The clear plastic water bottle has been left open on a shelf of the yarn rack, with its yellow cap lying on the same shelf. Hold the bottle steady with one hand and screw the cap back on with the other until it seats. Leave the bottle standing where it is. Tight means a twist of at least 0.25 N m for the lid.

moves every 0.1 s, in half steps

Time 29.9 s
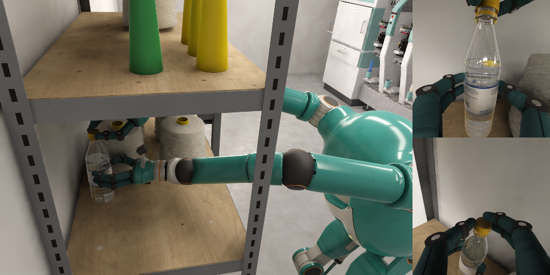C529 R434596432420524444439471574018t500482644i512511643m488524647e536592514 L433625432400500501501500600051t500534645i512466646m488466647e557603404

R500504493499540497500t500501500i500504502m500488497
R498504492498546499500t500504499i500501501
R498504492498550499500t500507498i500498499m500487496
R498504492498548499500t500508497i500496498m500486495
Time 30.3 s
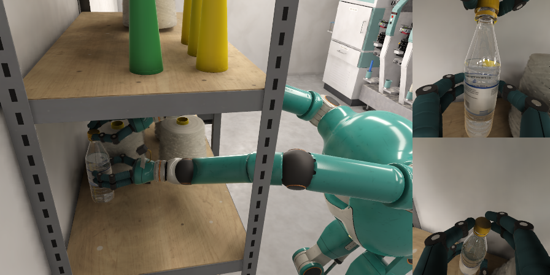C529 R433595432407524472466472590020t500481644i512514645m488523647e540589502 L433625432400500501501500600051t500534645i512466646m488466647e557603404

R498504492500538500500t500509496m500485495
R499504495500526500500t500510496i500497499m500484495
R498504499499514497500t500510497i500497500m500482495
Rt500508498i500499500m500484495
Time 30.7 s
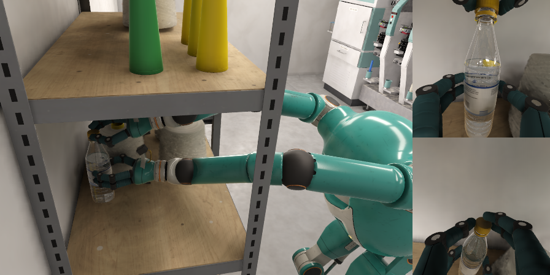C529 R433595431403524491484472595017t500482644i512510643m488524647e543592488 L433625432400500501501500600051t500534645i512466646m488466647e557602404

Rt500506499i500501501m500485495
Rt500502500i500505502m500488497
Rt500501500i500503501m500494499
R498504499500498500500t500501499i500499499m500499500
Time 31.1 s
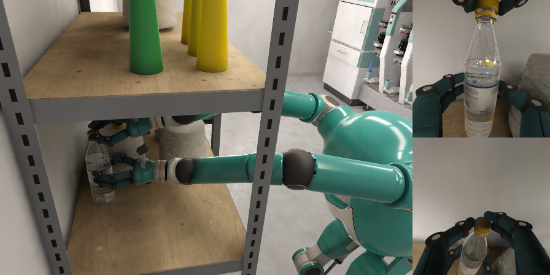C529 R434595432403524492485472595020t500481645i512513645m488523647e544592488 L433625432400500501501500600051t500534645i512466646m488466647e557602404

R500504500500496500500t500500499i500498499m500501500
R500502500500496500500t500498499i500500499m500502499
R497502501500492500500t500496500i500503500m500503500
R497500501500482500500t500492500i500511501m500506499
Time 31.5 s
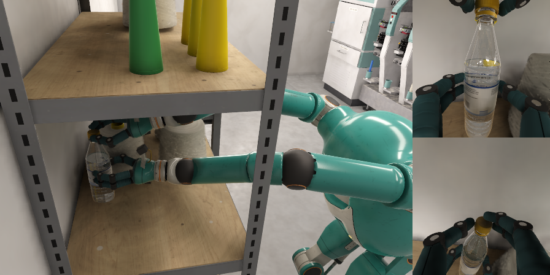C529 R434596431404524488481472594023t500479644i512512643m488527647e543591491 L433625432400500501501500600051t500534645i512466646m488466647e557602404

R500500504500470500500t500492501i500513502
R500500507498458499500i500511502m500502499
R500502507498454499500t500497501i500507502m500499500
R500500507500456500500i500504501m500498500
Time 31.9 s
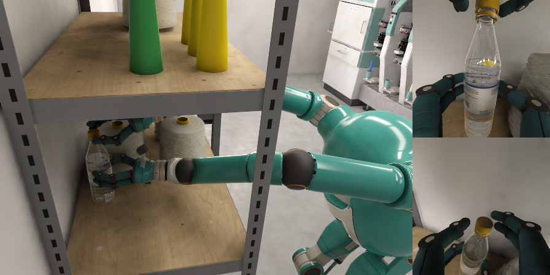C529 R434596432411524462456472586039t500472645i512525646m488530646e539589507 L433625432400500501501500600051t500534645i512466646m488466647e557602404

R499500506500460500500
R497498505500464500500t500499500i500502500 Lt500484497i500513497m500514496
R496496507499468502500
R497496505501470503500
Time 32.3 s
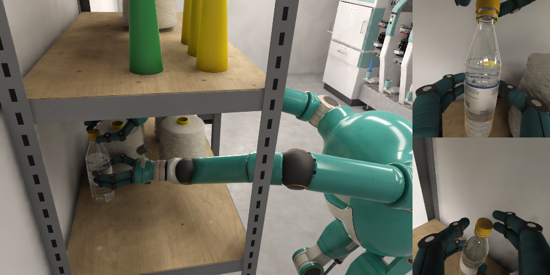C529 R434596432424524440435473571041t500471645i512528646m488529647e536594514 L433625432400500501501500600051t500535645i512467646m488467646e557602404

R496498507501472503500t500507500i500494500m500493500
R495500504502472501500t500512500i500489500m500488500 Lt500482497i500511498m500512498
R497502501502476501500t500512500i500489500m500488500
R501504498t500502499i500499499m500498499
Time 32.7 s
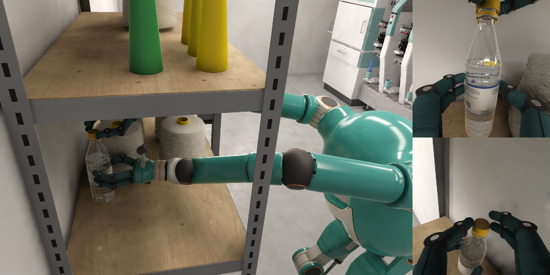C529 R433595433437524426422472557025t500479646i512519646m488523647e535601509 L433625432400500501501500600051t500535646i512467646m488467646e557602404

R502502497500502500500t500504497i500498498m500495497
R502500497500516500500t500510495i500495497m500489495
R501502494500524500500t500511495i500493498m500488496
R503504495500528500500t500511496i500493498m500486496
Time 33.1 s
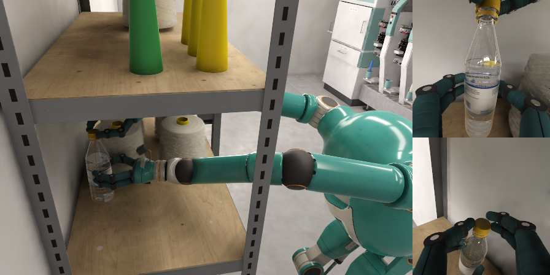C529 R434596433431524432428472563021t500481644i512515644m488523646e535599513 L433625432400500501501500600051t500535646i512467646m488466646e557602404

R503504495501530498500t500510497i500496499e513456505
R503506495499530497500m500484496
R502506492499534497500i500499500m500483495e512472477
R500506493499540497500i500498500
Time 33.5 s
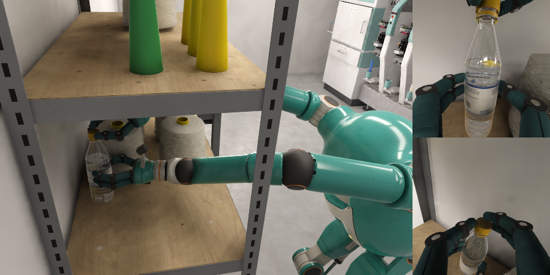C529 R434596432417524450444472578018t500483643i512511643m488525647e537590512 L433625432400500501501500600051t500535646i512467646m488466646e557603404

R498506492498546499500m500481494
R498504492500550500500
R498504492500548500500t500505499m500489497
R497504493498540499500t500501500i500501500m500499500
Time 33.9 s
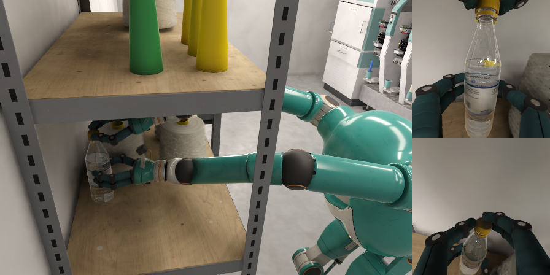C529 R433595432405523480473471592017t500483644i512510643m488525647e541590497 L433625432400500501501500600051t500535646i512467646m488466646e557603404

R498504496499526497500t500499500i500502500m500502500
R500506500499508497500t500498500i500504501m500502500
R501504503498494499500t500496500i500505501m500503500
R500502504500482500500t500492500i500511501m500505499
